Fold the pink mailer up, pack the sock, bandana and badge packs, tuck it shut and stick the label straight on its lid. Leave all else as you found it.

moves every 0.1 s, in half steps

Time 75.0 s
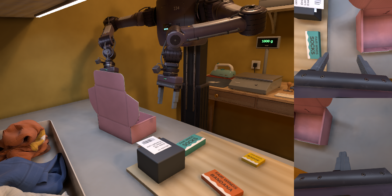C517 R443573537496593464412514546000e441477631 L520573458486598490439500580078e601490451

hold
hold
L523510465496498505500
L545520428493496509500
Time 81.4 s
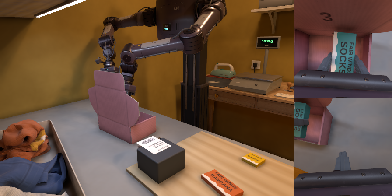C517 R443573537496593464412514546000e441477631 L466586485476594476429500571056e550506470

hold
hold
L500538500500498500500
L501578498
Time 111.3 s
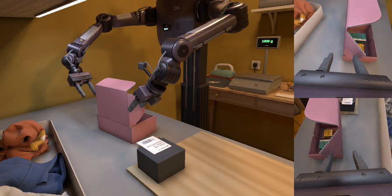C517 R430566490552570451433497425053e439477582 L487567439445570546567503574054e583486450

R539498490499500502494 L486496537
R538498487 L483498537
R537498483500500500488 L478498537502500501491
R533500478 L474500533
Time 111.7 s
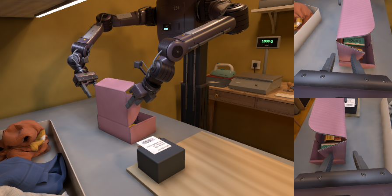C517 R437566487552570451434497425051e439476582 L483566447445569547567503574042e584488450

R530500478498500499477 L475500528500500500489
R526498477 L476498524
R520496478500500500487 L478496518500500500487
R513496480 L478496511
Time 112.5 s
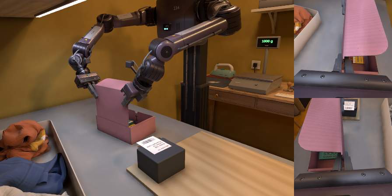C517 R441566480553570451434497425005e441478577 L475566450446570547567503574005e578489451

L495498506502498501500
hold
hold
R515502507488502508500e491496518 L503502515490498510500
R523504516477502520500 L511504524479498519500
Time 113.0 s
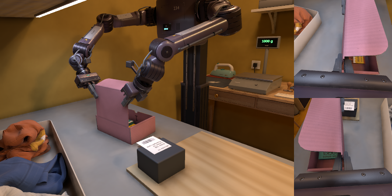C517 R442566480551570449434493425004e440476579 L476566450444570545568507573005e580489451

R528508520474502523500 L518508529476498524500
R526512518473502522500 L514510527476498524500
R523514516473502522500 L513514526477498525500
R523516516474502520500 L511516524477498525500
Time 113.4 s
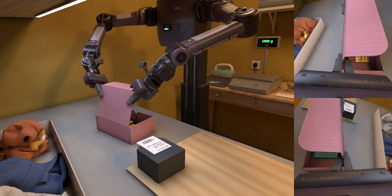C517 R446568485538566436438467429004e437476592 L480568455432567531564534569005e596492451

R523520516472500519500 L511518524478498524500
R523522516472500519500 L511520524480498522500
R523524516475502518500e504542534 L511522524480498522500
R522526515475502518500 L511524524480500522500
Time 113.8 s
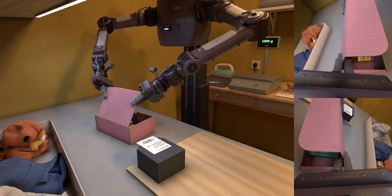C517 R450571489527558423446443438004e437481601 L484571459421558518556557560005e606495454

R520528513475500518500 L508526525480500522500
R520528513475500518500 L507528523480500522500e507522511
R518530512475500518500 L508530522480500522500
R518530509478500515519 L507528521482500519500
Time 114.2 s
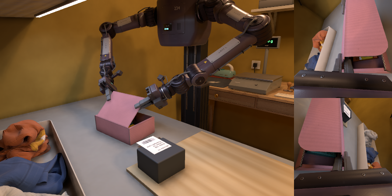C517 R452576492518545413458423452005e438489606 L487576462411545507543577546005e610499457

R513522506487500507500 L502520517491500511500
hold
L495506509
hold
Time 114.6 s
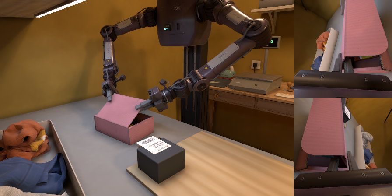C517 R454579493516541410461419457024e439493605 L487577463409541504539582542005e610502458

hold
R502496501500500497512
R498488499500498500500
R497484498502498501508
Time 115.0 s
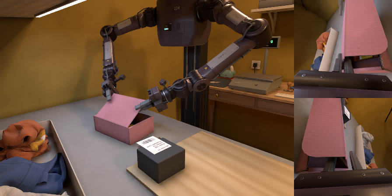C517 R454578493517541410461419456036e439492605 L486577463409541504539582542005e610502458

R496488505
R500496516
R497496526
R493494531
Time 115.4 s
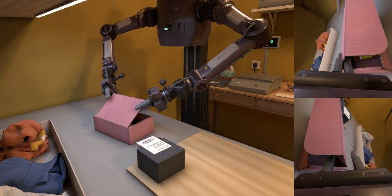C517 R453576495517541411461419455044e439491608 L486577464409541504539582542005e610502458

R491490531e504500534
R485486534e506500543
R478476557
R473462573500500500536
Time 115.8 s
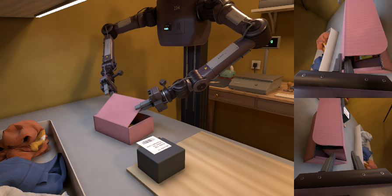C517 R449573504517541410461419456044e440488619 L486577464409541505539582542005e609502458

R480434551506502499500
R497412513517508498500
R529436480539514496500
R557474458561520495500e475458439
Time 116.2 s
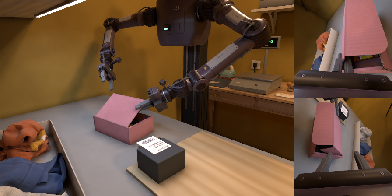C517 R449559509512554417456428446068e441478630 L486577464409541504539582542005e609502458

R567490451569524494500e463454376
R569496452568526495500
R577504449560524499500
R589512443551520497500
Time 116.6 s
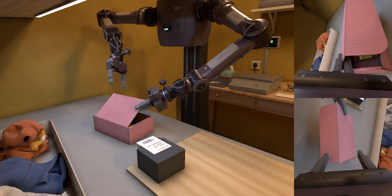C517 R465558498503587451443461428080e436469597 L486577464409541505539582542005e609502458

R596520441544518497500e548492308
R592528443537514499500e565506335
R566546456524510499500e564524382
R538562469514506498500
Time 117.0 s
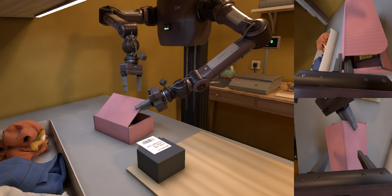C517 R483565486500597477434482427080e448470562 L486577464409540505538582543005e609502458

R513542487507502498500
R503512500
hold
R500500503
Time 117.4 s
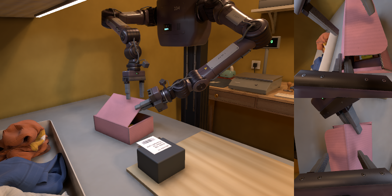C517 R485571484501598480433485427080e451473558 L486577464409541505539582542005e609502458

R500502500498500503500
R488508498490498510500
R480516497482496516500
R476518491482500516500
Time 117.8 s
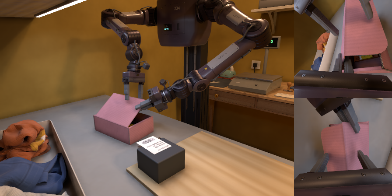C517 R483573483494596472436475428080e450474559 L486577464409540505539582542005e609502458

R480520487487502510500
R479520481496500502500
R481520479502498497500 L506510502503500500500
R482522481508498493500 L506512502499500502500
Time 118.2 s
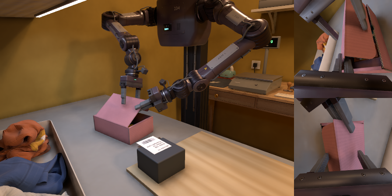C517 R478577479492595469436471429080e451477558 L486577464408540505538582542005e609502458

R485522483510498490500 L507514503498500503500
R489520488507500495500 L507516503496500505500
R495518496 L508518509492502507500
R499516502 L510518513491504508500
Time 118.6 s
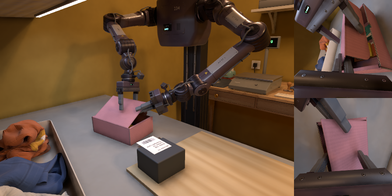C517 R476582476496597475436478427080e454480555 L487580464406535501533587536005e609505459

R502512504495500503500 L510518513492504507500
R505508509e500500500 L508520512492502507500
R508506512496502502500 L508520512492502507500
R507504508 L507516511496502502500
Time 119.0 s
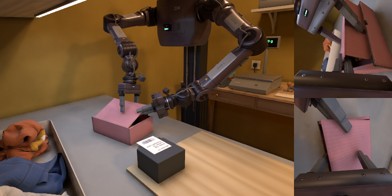C517 R478585478495596472436476427080e454481556 L487582465404528499526592528005e608509461

R501500506499500502500
L505508509502502497500
R499498502
R502496504
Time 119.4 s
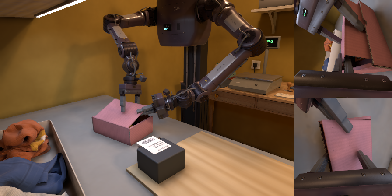C517 R478585478494596472436475427080e454481556 L488582465404527498525593527005e608510462

R510486516496496502500
R520478526493492505500 L505508509502502497519
R520484526499494502500
R512494520502498497500 L505506507502500497531
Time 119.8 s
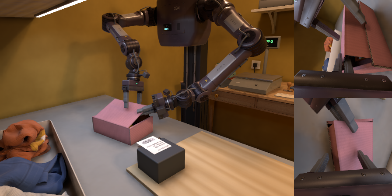C517 R481582482494595470439473425080e451479558 L488583466404527499526593527012e608510462

R505500509502498497500 L500498500504492498500
L493484492504486501525
R502500504 L502490497502490501500
L514500501
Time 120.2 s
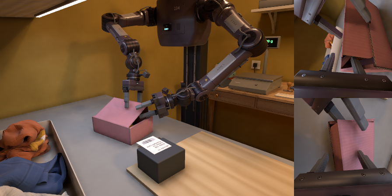C517 R482582483495595471439474425080e451479559 L488582464404527492524592531044e609510462

L523500503
L529498502
L533494501
R502502504501500498500 L540490498
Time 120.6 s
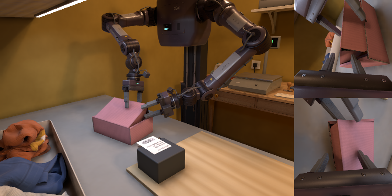C517 R482582483495595471439474425080e451479559 L495581464404527492523592531044e613508462

R504512508505500497500 L561482495
R507524511507500495500 L577476490502496501516
R507528511508498493500 L552474473504472501500
R505528509509498492500 L515476458510448500500e503506505
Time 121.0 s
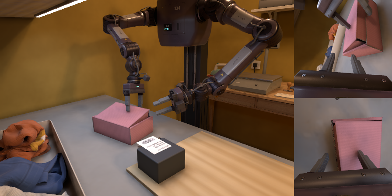C517 R483587484499597476439480423080e452481558 L508576459406527479518591536051e622502463

R502528507509498492500 L497478452512436502500
R499528504508500493500 L496480451510434500500
R499518504505500497500 L499494453510434500500
R499500504 L499506450512434502500
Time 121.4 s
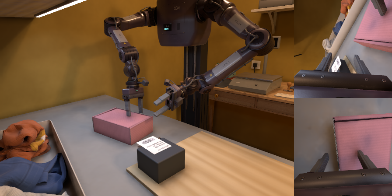C517 R483592485503598481439486422080e454485556 L507574448427531439496587548060e618510466

R497458510500498500500 L492510443512434502500
R491418511499494502460e478446515 L486504435511434499500e416564525
R477422497495484506460e485444509 L481500434511436499500e406554525
R465448477493472509460e494460501 L480502435510444500500e405544526
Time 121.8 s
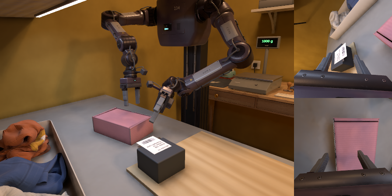C517 R480578484501598478447482417080e451476559 L504575433462537415472583548060e602523471

R462462467493466509500e500470497 L482522437507460501500e427530521
R461466466493466509500e502472494 L483536441503478500500
R463466466493466509460 L492524465
R463466466491466511460 L498504493
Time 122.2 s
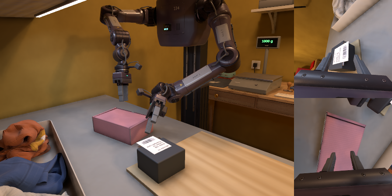C517 R471571476501596473472475407040e451469558 L501581422475539411466582545060e591528475

R464468468490466510460 L501498506502500501500
R461466469490466510500
R460466470491466511500
R464470471493470509500
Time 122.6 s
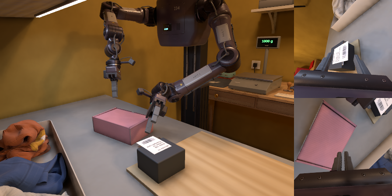C517 R462563469501594467500467406000e451464558 L501581423475539411465582546060e591528475

R478482483496482505500
hold
hold
hold
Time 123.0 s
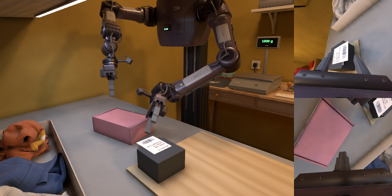C517 R460562467502594466505466406000e451463558 L501581423475539412465582546060e591528475

R500498503
hold
L502496501
hold
L500496503
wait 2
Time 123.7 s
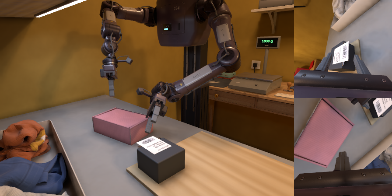C517 R460562467502594466505466406000e451463558 L501581423475539412465582546060e591528475

hold
L493510474
L486522448
L488520454
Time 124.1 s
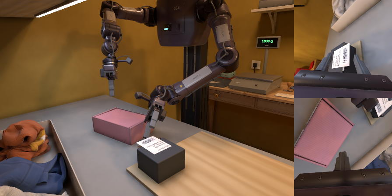C517 R460562467502594466505466406000e451463558 L499584415476539411465582546060e590528475

L491512473500500500460
L496504489500500500460
L500500500500500500460
hold
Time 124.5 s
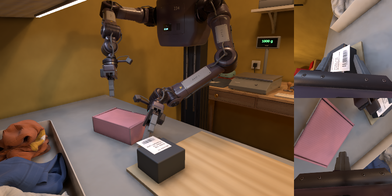C517 R460562467502594466505466406000e451463558 L498585412476539411465582546056e588528475

hold
L502498501500500500460
L502496501500500500465
hold
